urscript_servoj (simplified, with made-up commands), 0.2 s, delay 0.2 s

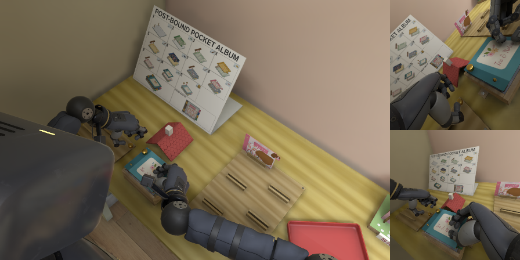R joints 47 24 -96 114 -9 -60 132, 405 103 89, 8 70 -71, 100 -10 1, 8, tips 15 35 124, 23 58 126, 6 58 125, -10 40 66, -21 39 60. L joints 6 28 -5 102 47 -71 -28, 495 258 42, 0 0 -100, -79 61 0, 17, tips 17 -25 107, 18 -69 107, 6 -44 74, -10 -40 67, -21 -39 60. Torso joints 767. Base. Camera 61 -177 896, 54 26 -80, 45 -89 2
right: servoj([0.8124, 0.4235, -1.6820, 1.9893, -0.1599, -1.0498, 2.3063])
right: rq_move(233)
right: set_thumb([0.015, 0.035, 0.124])
right: set_index([0.023, 0.058, 0.126])
right: set_middle([0.006, 0.058, 0.125])
right: set_ring([-0.010, 0.040, 0.066])
right: set_little([-0.021, 0.039, 0.060])
left: servoj([0.1039, 0.4878, -0.0850, 1.7776, 0.8125, -1.2423, -0.4961])
left: rq_move(211)
left: set_thumb([0.017, -0.025, 0.107])
left: set_index([0.018, -0.069, 0.107])
left: set_middle([0.006, -0.044, 0.074])
left: set_ring([-0.010, -0.040, 0.067])
left: set_little([-0.021, -0.039, 0.060])
set_torso([0.767])
set_base([0.000, 0.000, 0.0000])

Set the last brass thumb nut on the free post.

right: servoj([0.8107, 0.4208, -1.6836, 1.9788, -0.1540, -1.0453, 2.3070])
right: rq_move(227)
right: set_index([0.023, 0.058, 0.125])
right: set_middle([0.006, 0.063, 0.128])
right: set_ring([-0.010, 0.040, 0.067])
left: servoj([0.0927, 0.4773, -0.0774, 1.7413, 0.7895, -1.2012, -0.4901])
left: set_thumb([0.017, -0.024, 0.107])
left: set_ring([-0.010, -0.040, 0.066])
set_base([0.000, 0.000, -0.0003])
